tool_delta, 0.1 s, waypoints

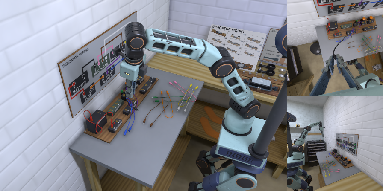R -51 587 744, -9 97 23, 41 -17 89, 11. Base. Camera 1009, 0 63 77, 100 0 0

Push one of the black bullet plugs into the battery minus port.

R511513427499522512489 B500499500
